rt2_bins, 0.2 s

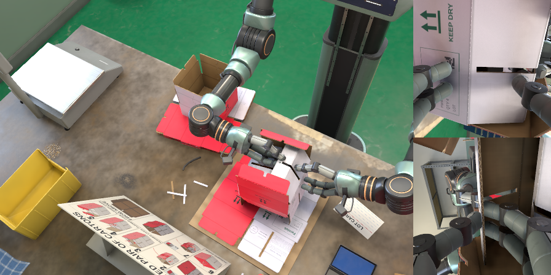R 512 23 260, -8 99 -12, 1 -12 -99, 0, tips 0 -6 144, 12 6 146, -12 6 146. L 505 95 212, 12 -92 -36, 4 -36 93, 60, tips 0 39 145, 12 -38 146, -12 -38 146. Base. Camera 943 203 1151, -37 -36 -85, -55 83 -12

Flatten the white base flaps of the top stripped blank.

0 128 129 129 112 127 126 255 128 128 128 128 128 128 128 128 128 128 129 127 129 128 126 133 128 128 128 128 128 128 128 128 128 128 128 128
